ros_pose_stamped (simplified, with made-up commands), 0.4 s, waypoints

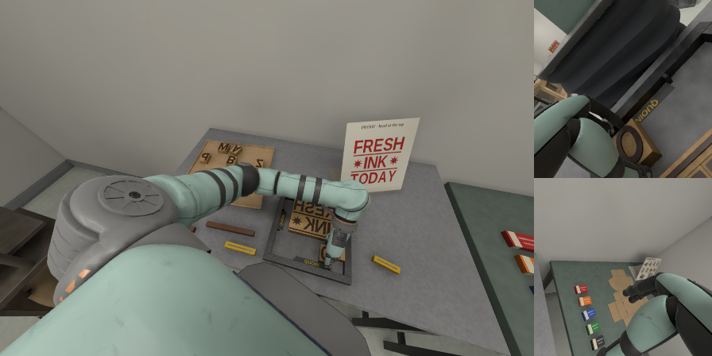R 399 -305 1459, 0 0 -100, 77 -64 0, 81, tips 13 -10 103, 18 89 104, 3 90 105. L 295 -5 906, 0 0 -100, 95 32 0, 37, tips 13 -6 105, 12 -72 105, 6 -38 53. Base. Head 35 50. Camera 73 43 1473, 49 37 -78, 58 -81 -2
right_pose: {position: {x: 0.3986, y: -0.3053, z: 1.4593}, orientation: {x: -0.907, y: -0.422, z: 0.000, w: 0.002}}
right_gripper: {position: 0.0806}
right_thumb: {thumb_x: 0.0126, thumb_y: -0.0103, thumb_z: 0.1033}
right_index: {index_x: 0.0178, index_y: 0.0890, index_z: 0.1043}
right_middle: {middle_x: 0.0034, middle_y: 0.0896, middle_z: 0.1053}
left_pose: {position: {x: 0.2946, y: -0.0048, z: 0.9055}, orientation: {x: -0.581, y: -0.814, z: 0.000, w: 0.002}}
left_gripper: {position: 0.0366}
left_thumb: {thumb_x: 0.0127, thumb_y: -0.0056, thumb_z: 0.1046}
left_index: {index_x: 0.0122, index_y: -0.0719, index_z: 0.1055}
left_middle: {middle_x: 0.0055, middle_y: -0.0378, middle_z: 0.0534}
base: {forward: 0.0000, left: 0.0000, turn_left: 0.000}
head: {pan: 0.619, tilt: 0.873}

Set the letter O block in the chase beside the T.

right_pose: {position: {x: 0.3984, y: -0.3053, z: 1.4594}, orientation: {x: -0.907, y: -0.422, z: 0.001, w: 0.002}}
left_pose: {position: {x: 0.2952, y: -0.0044, z: 0.9097}, orientation: {x: -0.580, y: -0.812, z: -0.056, w: -0.042}}
left_gripper: {position: 0.0368}
left_thumb: {thumb_x: 0.0127, thumb_y: -0.0054, thumb_z: 0.1046}
left_index: {index_x: 0.0122, index_y: -0.0733, index_z: 0.1054}
left_middle: {middle_x: 0.0055, middle_y: -0.0366, middle_z: 0.0612}
head: {pan: 0.618, tilt: 0.872}
